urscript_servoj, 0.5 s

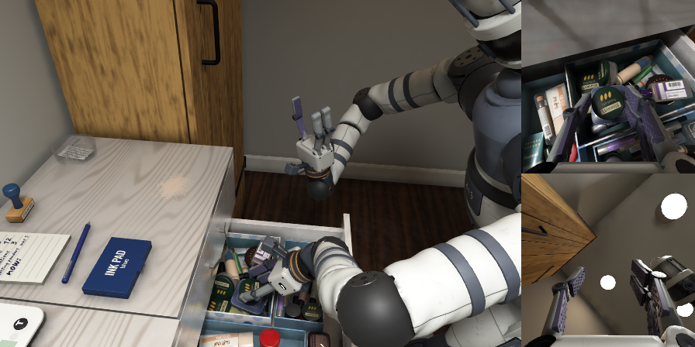R joints 75 39 83 92 63 -108 159, 400 -163 399, 21 8 98, -64 77 7, 74. L joints 104 29 57 107 14 55 100, 488 74 85, 64 -20 -74, -31 -95 -1, 54. Torso joints 356. Camera 409 630 812, 10 -80 -60, -99 -12 1
servoj([1.3154, 0.6742, 1.4524, 1.6116, 1.0954, -1.8918, 2.7686]) # right
rq_move(98) # right
servoj([1.8198, 0.5060, 0.9936, 1.8737, 0.2466, 0.9519, 1.7498]) # left
rq_move(139) # left
set_torso([0.356])

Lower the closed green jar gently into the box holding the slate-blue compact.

servoj([1.8120, 0.5037, 0.9929, 1.8651, 0.2389, 0.9482, 1.7530]) # left
rq_move(162) # left
